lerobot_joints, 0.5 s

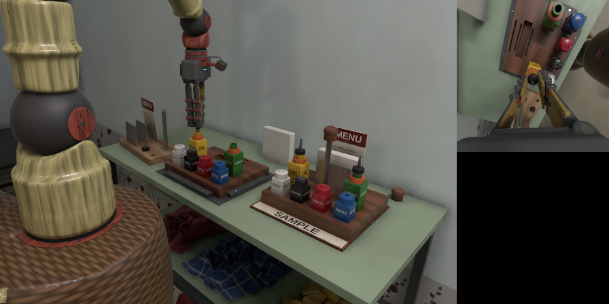R joints -9 2 30 99 0 48 -90, 526 83 160, -1 0 -100, -99 -16 1, 24. Torso joints 213. Base. Camera -282 -546 460, 78 50 -37, 54 -84 1
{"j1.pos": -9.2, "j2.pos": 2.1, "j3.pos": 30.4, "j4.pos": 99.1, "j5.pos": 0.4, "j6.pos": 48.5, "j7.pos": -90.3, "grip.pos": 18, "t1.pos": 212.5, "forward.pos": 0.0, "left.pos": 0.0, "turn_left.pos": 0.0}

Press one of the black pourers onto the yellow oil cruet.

{"j1.pos": -9.2, "j2.pos": 2.6, "j3.pos": 31.0, "j4.pos": 99.3, "j5.pos": 0.3, "j6.pos": 47.2, "j7.pos": -90.2, "grip.pos": 12, "t1.pos": 212.5, "forward.pos": 0.0, "left.pos": 0.0, "turn_left.pos": 0.0}
